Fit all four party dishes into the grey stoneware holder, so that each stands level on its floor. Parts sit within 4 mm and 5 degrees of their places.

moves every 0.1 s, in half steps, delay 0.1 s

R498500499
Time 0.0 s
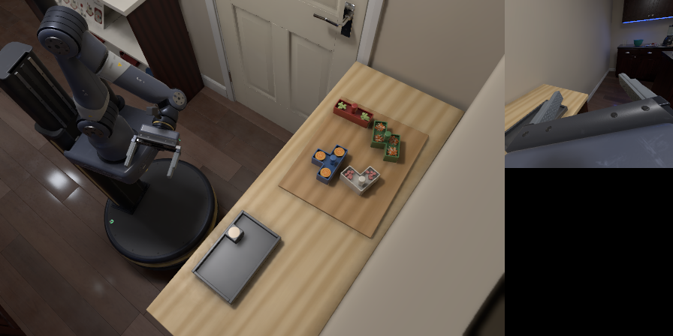C562 R406729371479508403404477519110e368655431

B502503500
B508509500
B517518500
B525528501
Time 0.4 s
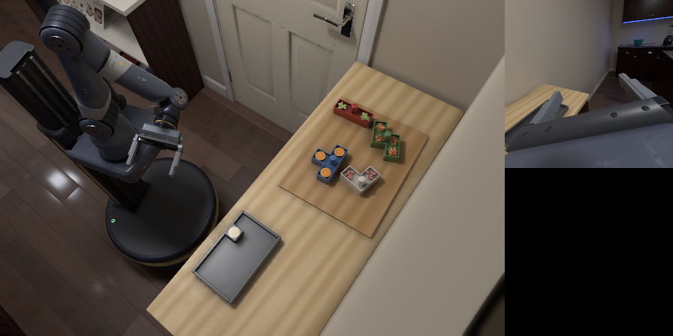C562 R408729372479508403404477519110e370655432

B531535501
B536541501
B540545501
B543548501
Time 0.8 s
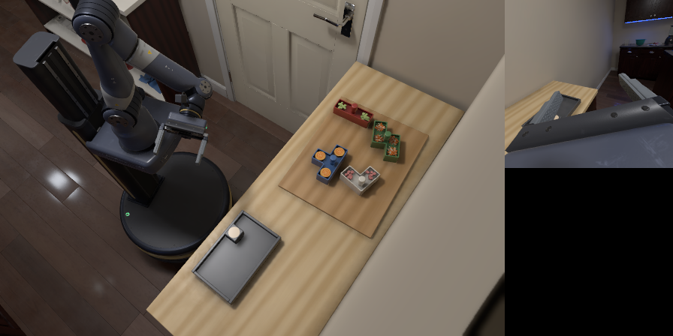C562 R428729382479508402404477518110e388655440

B543548501
B541546501
B538542501
B533537500
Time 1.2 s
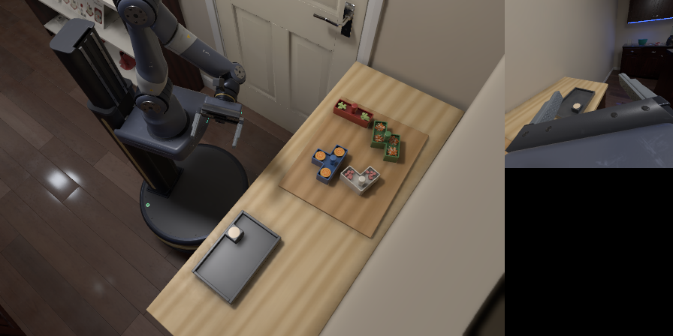C562 R453729395480508402404477518110e413655453

B526529500
B519522501
B512513501
hold
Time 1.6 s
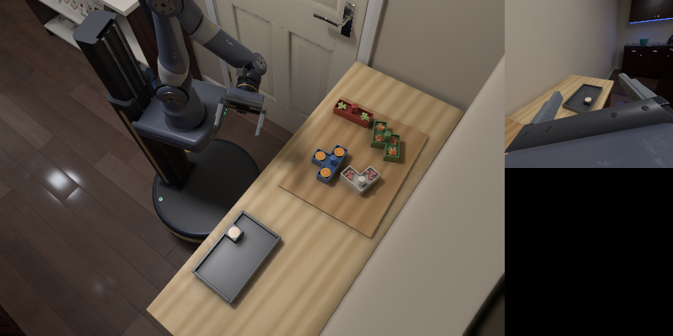C562 R467729402480508402404477518110e429655461

hold
hold
hold
hold
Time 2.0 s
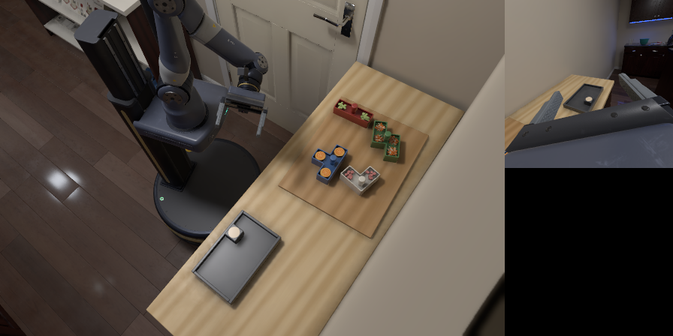C562 R468729402480508402404477518110e430655461

hold
R515504510504498498460
R535510520507496495460
R558516534509494495460
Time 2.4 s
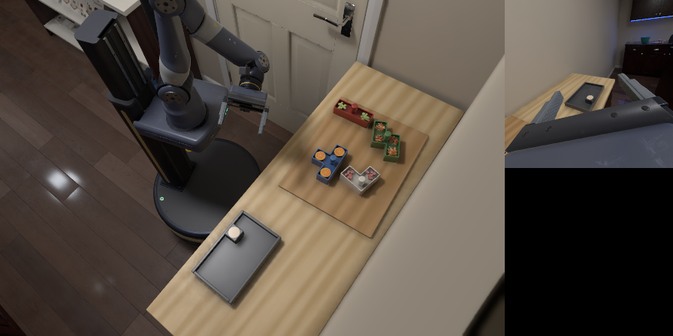C562 R470730404481510402404478517103e431656462

R573520543512492494460
R582524551515492494460
R585526553518492494465
R585528553519490492500
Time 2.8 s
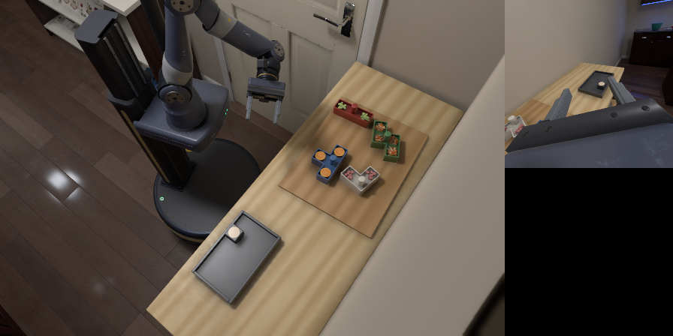C562 R487735414487520403402481510067e438658465

R585528553519490492500
R588530553518492494500
R588530553518492494500
R585532553518490494500
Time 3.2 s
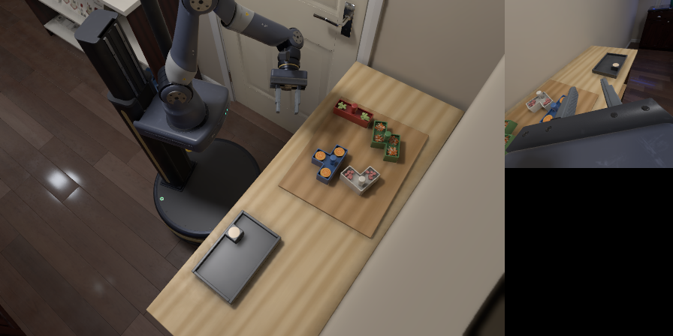C562 R506742426494533406401485501045e448662469

R585532553518490494500
R585534553518490494500
R585534553519492495500
R584534552519492495500
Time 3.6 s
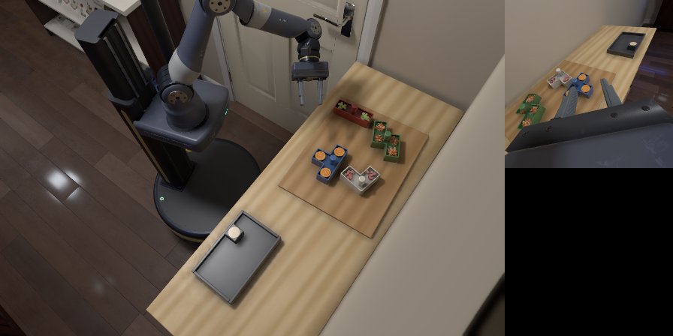C562 R525749438502546411401490493045e458668474

R585538553518490494500
R584538552517490495500
R584538552517490495500
R579536548517492495500
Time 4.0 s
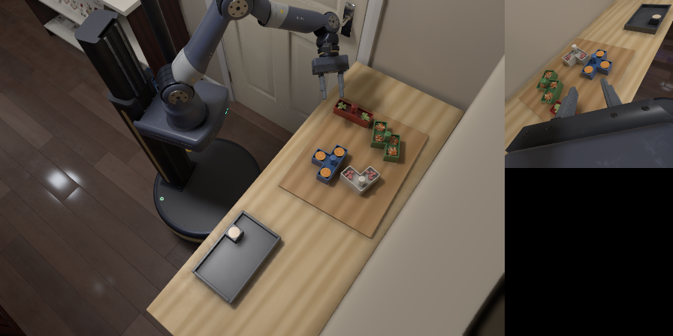C562 R544758450508557418401494486045e469676478

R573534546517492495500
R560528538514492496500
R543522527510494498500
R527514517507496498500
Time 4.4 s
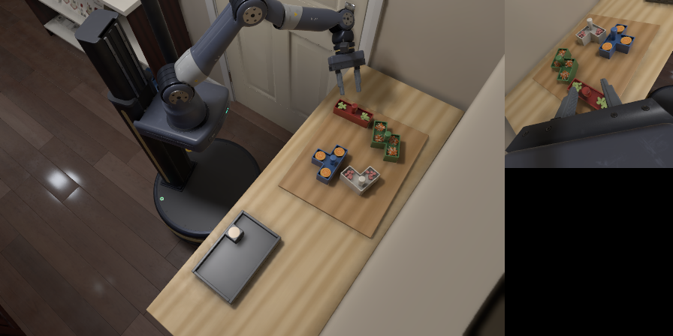C562 R559765460514565425402499480045e477686482

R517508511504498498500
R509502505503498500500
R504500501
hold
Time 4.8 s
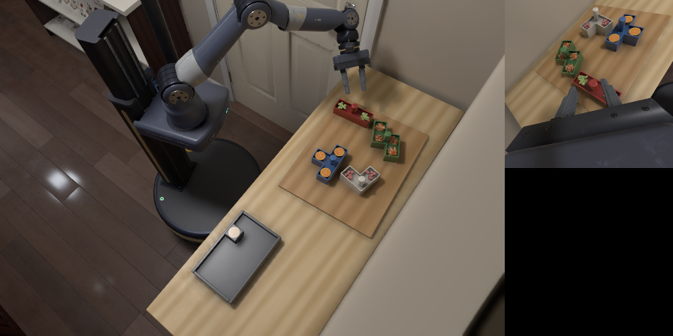C562 R563767462515567427402499479045e480690483

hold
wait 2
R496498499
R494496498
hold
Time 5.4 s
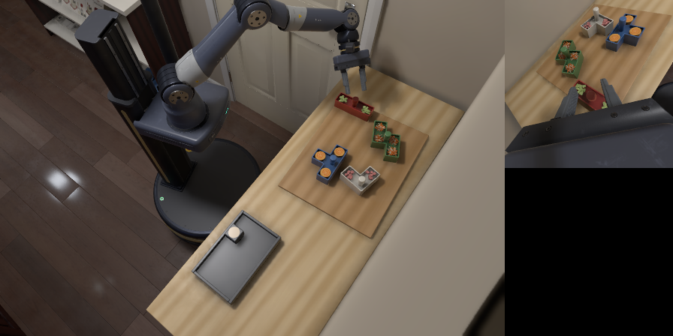C562 R563767462515567427402499479045e480690483

hold
hold
R500496516501496498500
R503496531501494498500
R504498534500494500500
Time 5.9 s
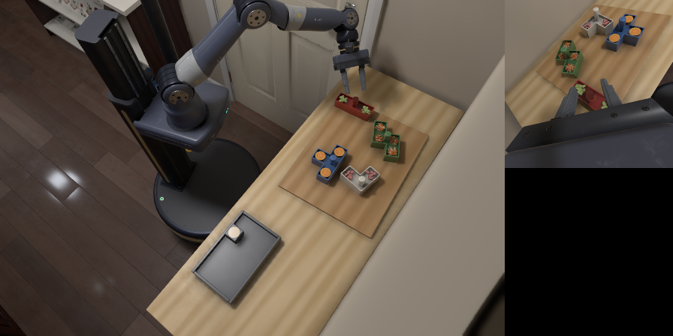C562 R563767463517567428403500478045e480689483

R502500522
R500500513500498500500
R499500507
hold
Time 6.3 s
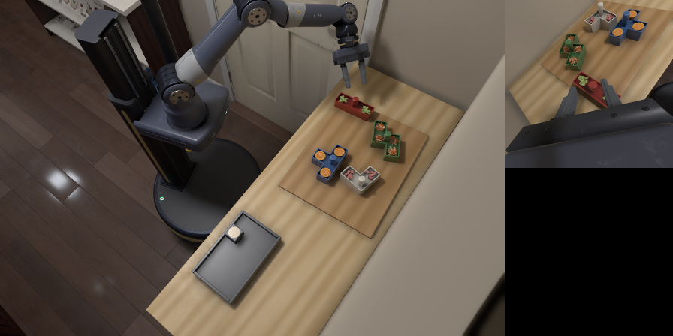C562 R564767469519567428403500474045e480690486

hold
hold
R493518489
R492540481
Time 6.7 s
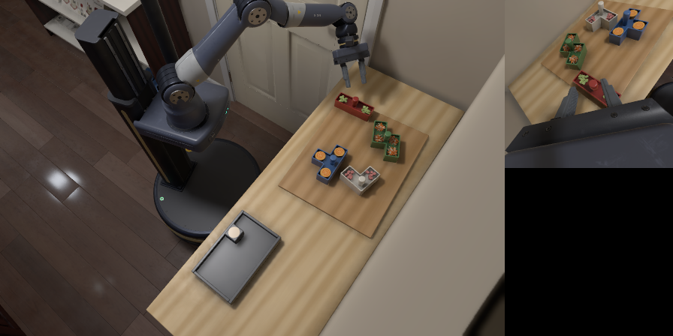C562 R564768469519567428403500474045e480691486

R495550471500498500500
R501548467500498500492
R503536471
R502522481
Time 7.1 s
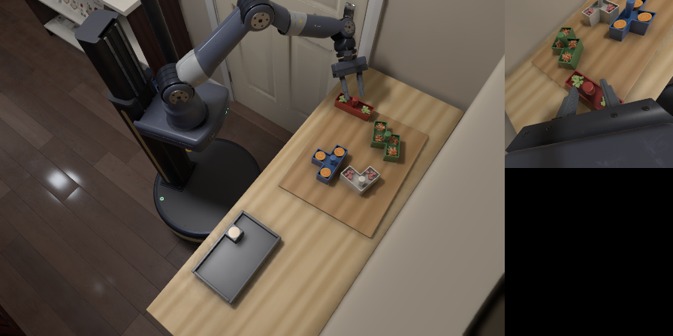C562 R564778463519567428403499474038e482693484

R500508490
hold
R497498500
R497498500501500498462
hold
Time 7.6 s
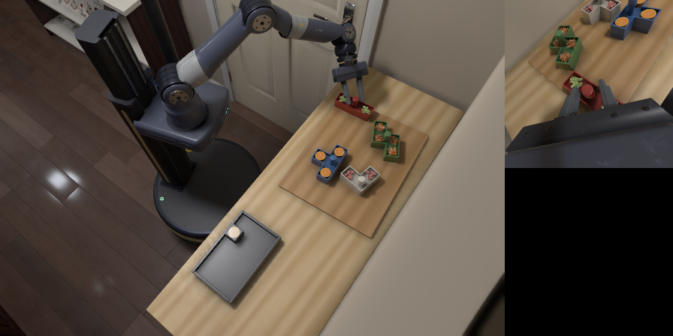C562 R564780462519567428403500474037e483694483

hold
hold
hold
hold
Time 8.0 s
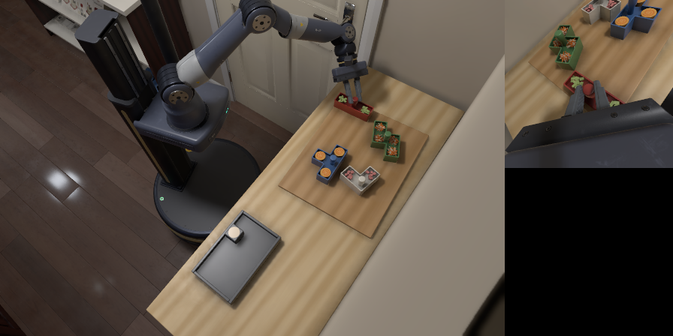C562 R564780462519567429404500474021e483694483

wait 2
R498478499
R494456495
R480438477498500499500
R464438456
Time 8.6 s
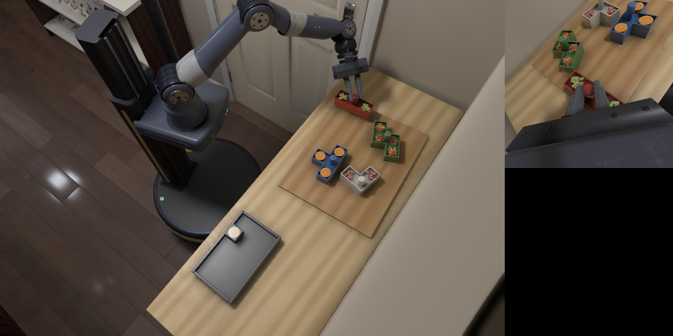C562 R563773460520567429404500474021e480689481

R449452433500502500500
R437470419
R432478415
R431478414
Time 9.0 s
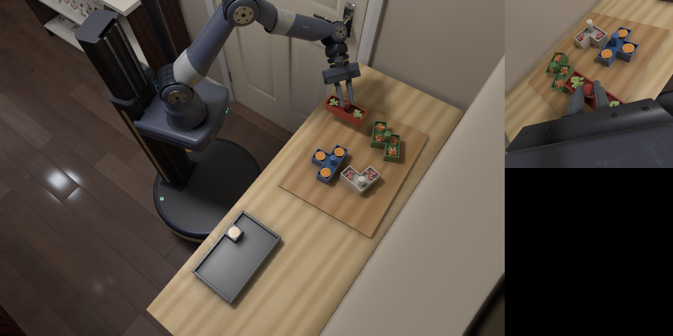C562 R552766446519567429403500474021e473679475

R431480414
R431482414
R431482414500502500500
R431484414
